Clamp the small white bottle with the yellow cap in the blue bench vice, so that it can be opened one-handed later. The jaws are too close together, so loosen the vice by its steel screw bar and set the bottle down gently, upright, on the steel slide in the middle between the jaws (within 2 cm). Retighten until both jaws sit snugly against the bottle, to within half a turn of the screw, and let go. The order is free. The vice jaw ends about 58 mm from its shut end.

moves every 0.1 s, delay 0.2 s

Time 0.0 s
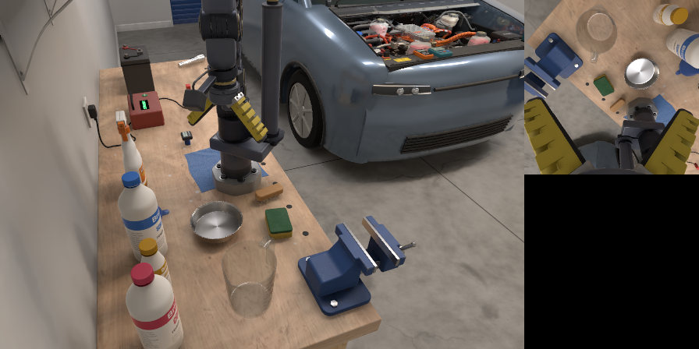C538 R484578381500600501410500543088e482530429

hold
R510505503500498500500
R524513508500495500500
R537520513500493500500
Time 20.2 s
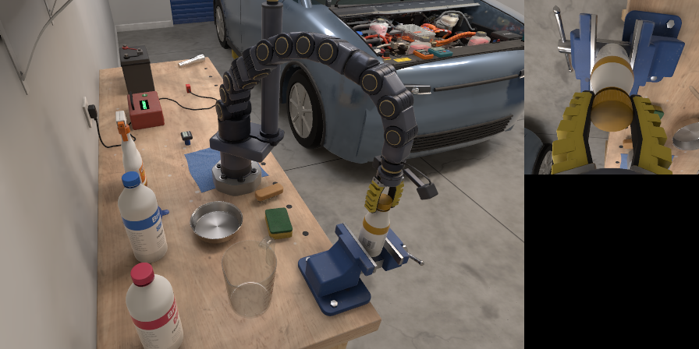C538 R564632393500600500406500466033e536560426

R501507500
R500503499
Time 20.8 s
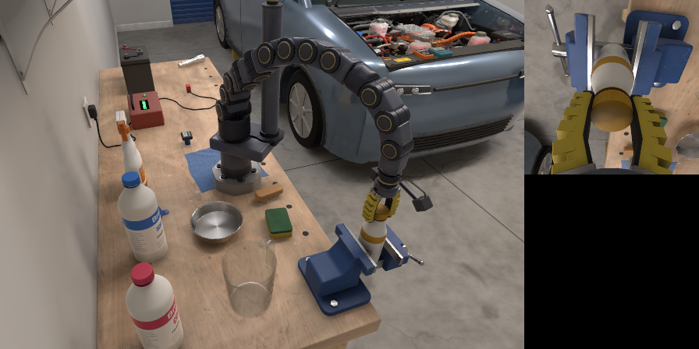C538 R564637393500600500406500466033e536563426

hold
R500501500
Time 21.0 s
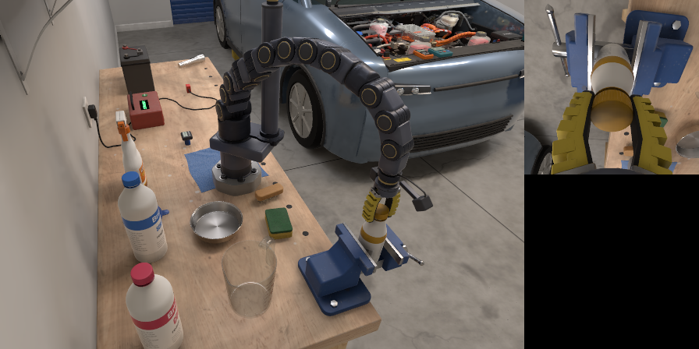C538 R564637393500600500406500466033e536563426

R500502500
hold
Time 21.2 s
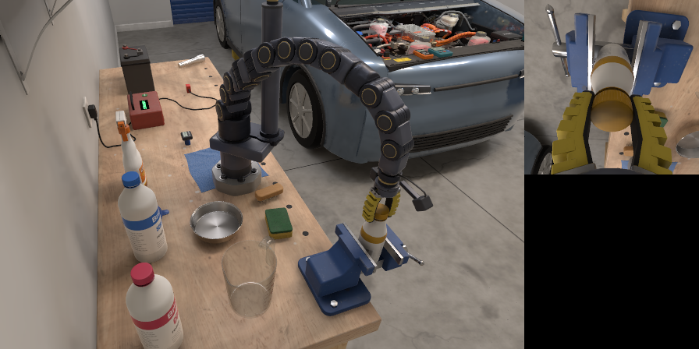C538 R564637393501600500406500466033e537563426

hold
R500502500500500500540
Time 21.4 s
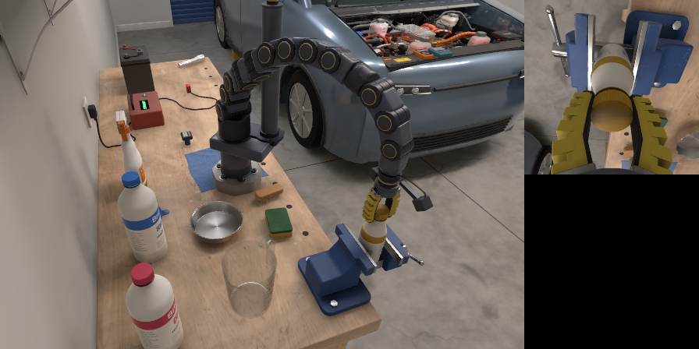C538 R564637393501600500406500466033e537563426

R500502500500500500540
R500502500500500500540
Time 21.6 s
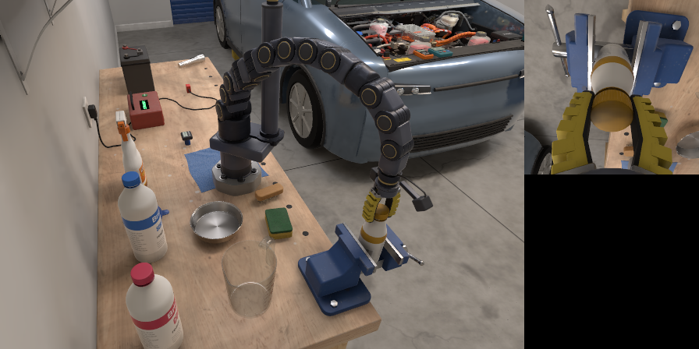C538 R564637393501600500406500466036e537563426

R500501500500500500532
hold
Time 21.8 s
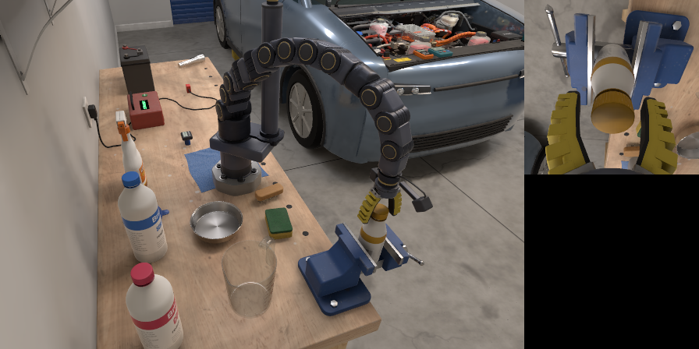C538 R564637393501600500406500466074e537563426

hold
R498499505
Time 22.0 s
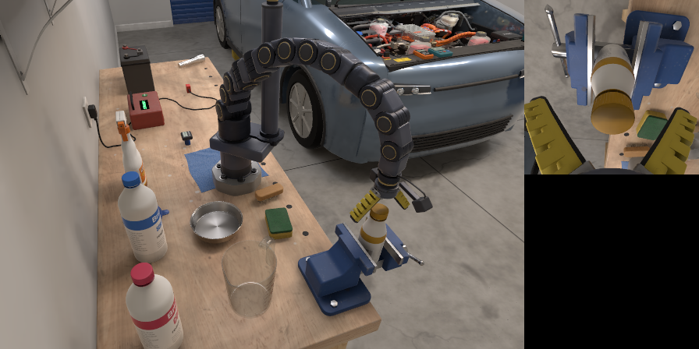C538 R564638393501600500406500466088e537563426

R495497515
R495495525500499500500
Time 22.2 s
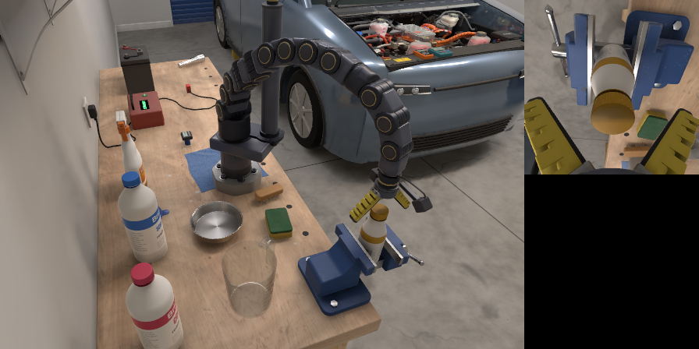C538 R564637394501600500406500466088e537563426

R497495533500498500500
R510500534500497500500
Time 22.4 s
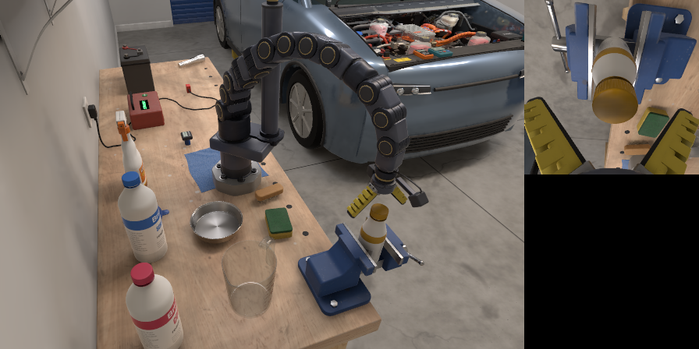C538 R563636399501600500406501466088e536560431

R531505528501496499500
R544512522501495499500
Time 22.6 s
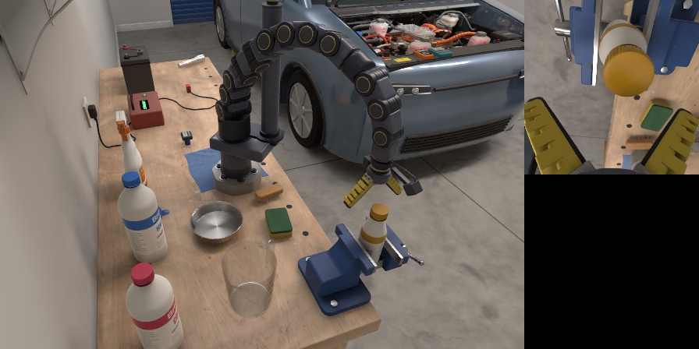C538 R565636407501600499407501464088e538558438

R548513519501494498500
R546517519501494498500
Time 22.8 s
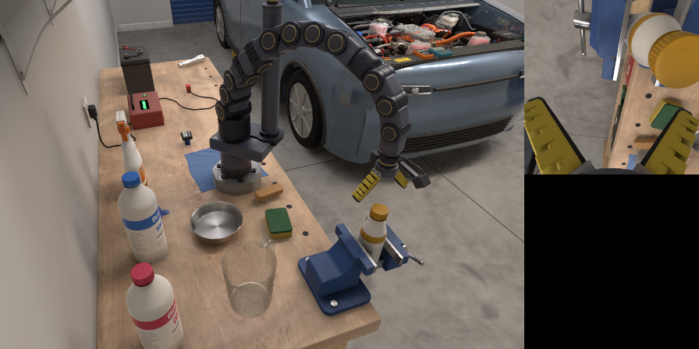C538 R574638412502600500408502460088e544561440

R542523517500495498500
R533527513500495498500
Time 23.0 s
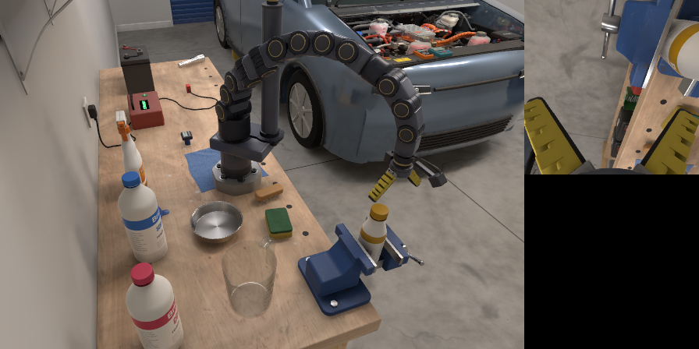C538 R585642416503600501410503456088e549567440

R523528508501496498500
R513522505501497499500
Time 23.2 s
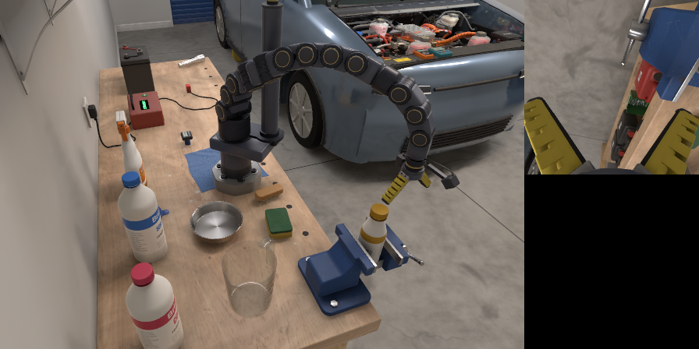C538 R592648419504600501412504453088e554573440

R504510502
hold
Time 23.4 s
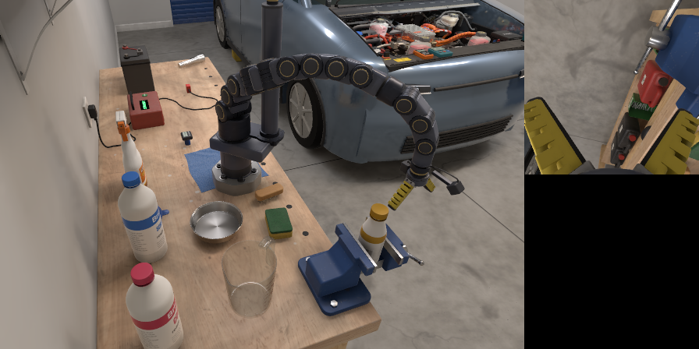C538 R595653420505600502413505451088e556578439

hold
R516509507498499501500
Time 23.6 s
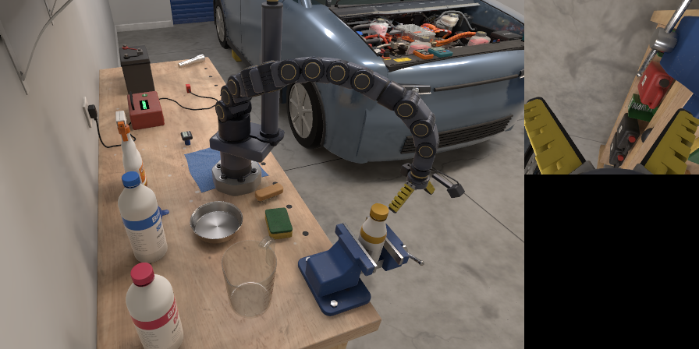C538 R595654420505600502413505450088e556579439

R530520513496499502500e522530506
R525535509492498504500e523539508
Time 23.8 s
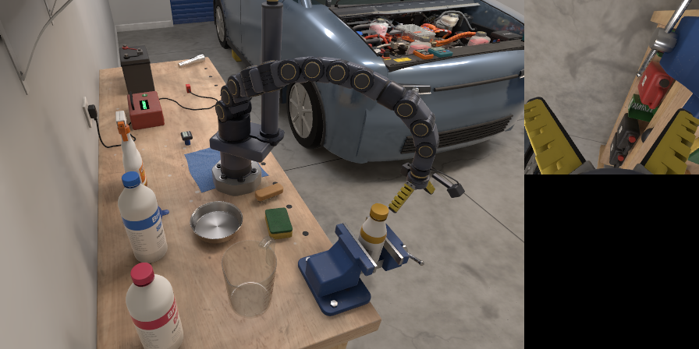C538 R598655421504600501414504450088e558581439

R513547500489497505500e519545508
R504553497490497505500
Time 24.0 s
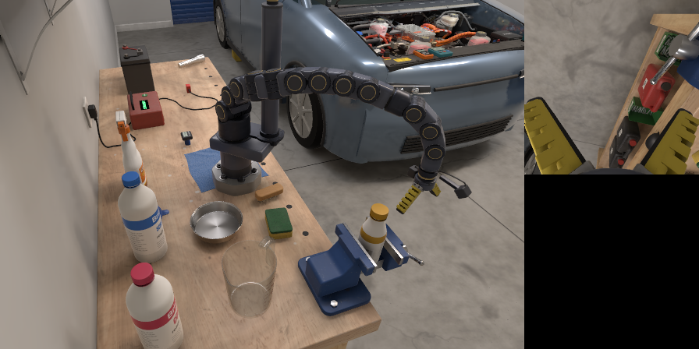C538 R604662423501600495414499449088e563590441

R499547496491498504500
R485527497496498504500
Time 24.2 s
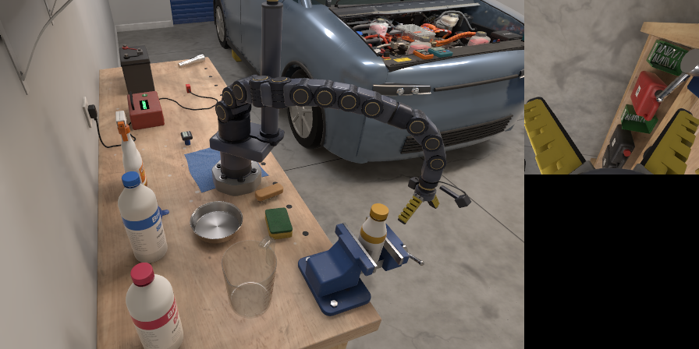C538 R605674423497599488416491447088e566600442

R475510497500499502500
R481518493496500499500
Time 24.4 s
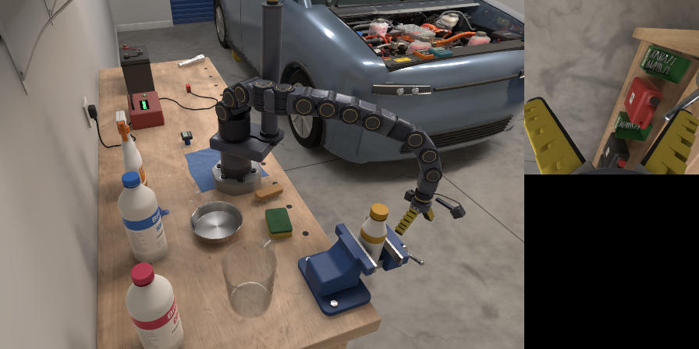C538 R603681422494599484417486446088e567605443

R495536490490500495500
R507536479486501489500
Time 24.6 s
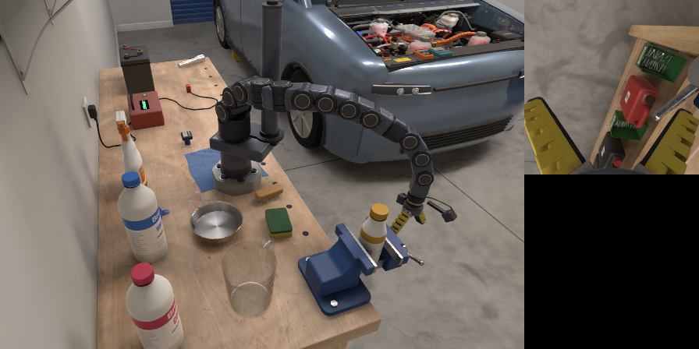C538 R598684421495598481417485447088e565604443

R512528470487502484500
R521502483494501488500
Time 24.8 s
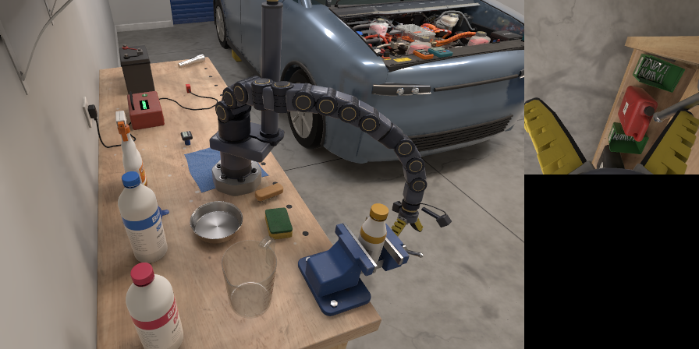C538 R599691417501596471415485449088e565610444

R528473498501500494500
R523451493504499495500
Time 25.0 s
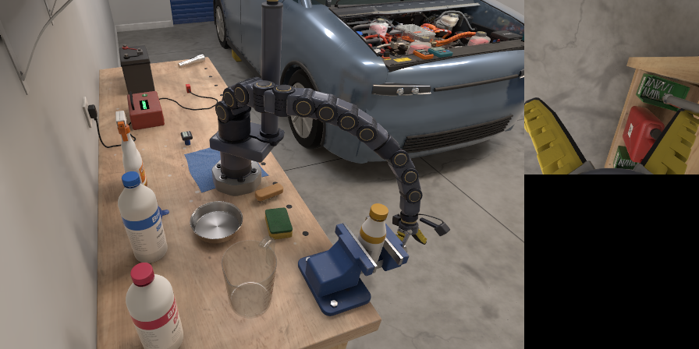C538 R603693412510593465414490450088e565613442

R511444480503500494500
R496457472500500495500
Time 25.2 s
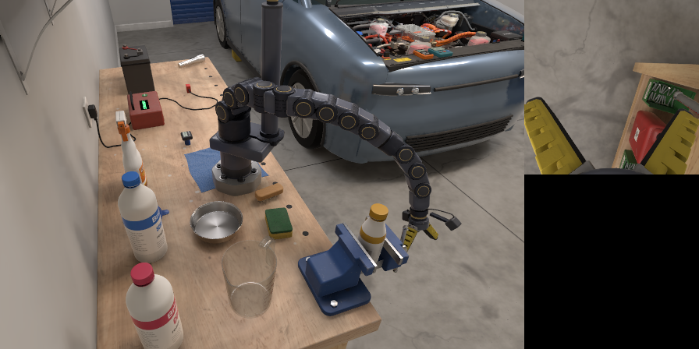C538 R609683411513594468414495450088e565607441

R483478475
R481488500505500504500
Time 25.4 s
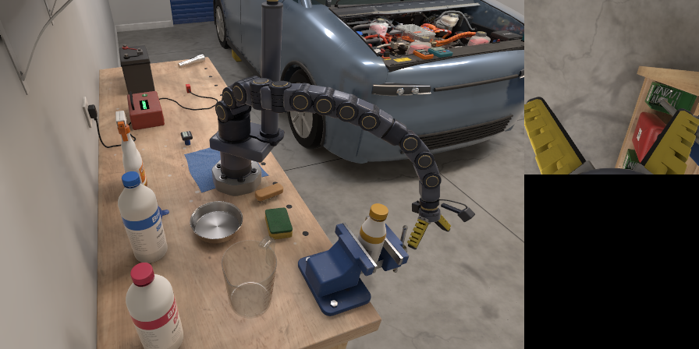C538 R608673405517593468414498450088e563599438

R482495529513499511500
R483508541513498516500
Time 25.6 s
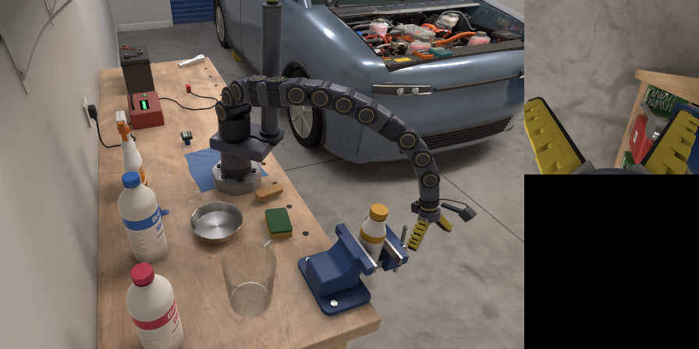C538 R604670404515595471414498450088e561595437

R482524543510498519500
R486537533504500513500
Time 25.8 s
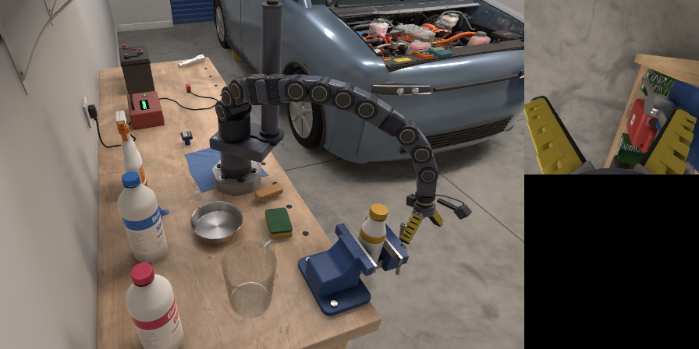C538 R601671412505598481415494447087e561595438

R493544518498501503500
R500547500490502495500
